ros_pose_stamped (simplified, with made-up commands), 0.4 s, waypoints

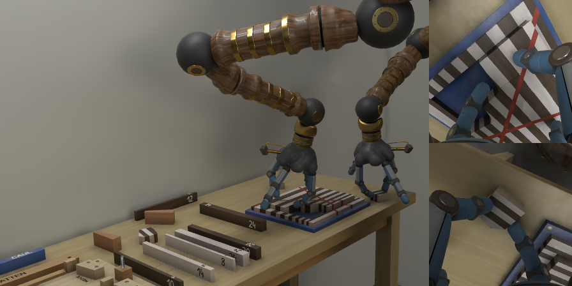R 397 -176 37, 1 -20 -98, 29 94 -19, 36, tips 0 -28 179, 143 0 160, 0 28 180, -146 0 158. L 491 148 61, 26 10 -96, 93 25 28, 52, tips 0 36 179, 138 0 164, 0 -36 179, -138 0 164. Base. Camera -682 1307 590, 78 -59 -21, -61 -79 -4
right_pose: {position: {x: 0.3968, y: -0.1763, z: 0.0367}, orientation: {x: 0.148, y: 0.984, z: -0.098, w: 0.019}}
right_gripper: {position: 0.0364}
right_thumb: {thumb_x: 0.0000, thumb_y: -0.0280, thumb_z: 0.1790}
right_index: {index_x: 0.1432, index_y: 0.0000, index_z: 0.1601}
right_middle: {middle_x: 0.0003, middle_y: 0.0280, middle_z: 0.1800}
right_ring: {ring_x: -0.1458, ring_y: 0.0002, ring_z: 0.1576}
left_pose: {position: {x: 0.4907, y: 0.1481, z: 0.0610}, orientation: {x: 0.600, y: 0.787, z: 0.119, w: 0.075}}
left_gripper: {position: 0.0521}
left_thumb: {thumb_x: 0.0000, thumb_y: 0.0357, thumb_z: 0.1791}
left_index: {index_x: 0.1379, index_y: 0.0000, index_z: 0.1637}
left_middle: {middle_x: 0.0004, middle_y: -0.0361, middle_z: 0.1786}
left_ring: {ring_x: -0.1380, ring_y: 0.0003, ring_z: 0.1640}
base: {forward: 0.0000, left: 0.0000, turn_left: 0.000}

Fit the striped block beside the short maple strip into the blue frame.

right_pose: {position: {x: 0.3967, y: -0.1769, z: 0.0365}, orientation: {x: 0.148, y: 0.984, z: -0.098, w: 0.019}}
right_gripper: {position: 0.0197}
right_thumb: {thumb_x: 0.0000, thumb_y: -0.0176, thumb_z: 0.1746}
right_index: {index_x: 0.1412, index_y: 0.0000, index_z: 0.1611}
right_middle: {middle_x: 0.0004, middle_y: 0.0101, middle_z: 0.1717}
right_ring: {ring_x: -0.1388, ring_y: 0.0002, ring_z: 0.1636}
left_pose: {position: {x: 0.5071, y: 0.2023, z: 0.0962}, orientation: {x: 0.567, y: 0.815, z: 0.106, w: 0.058}}
left_gripper: {position: 0.0536}
left_thumb: {thumb_x: 0.0000, thumb_y: 0.0361, thumb_z: 0.1791}
left_index: {index_x: 0.1459, index_y: 0.0000, index_z: 0.1578}
left_middle: {middle_x: -0.0001, middle_y: -0.0367, middle_z: 0.1793}
left_ring: {ring_x: -0.1457, ring_y: 0.0003, ring_z: 0.1575}
base: {forward: 0.0000, left: 0.0001, turn_left: 0.000}
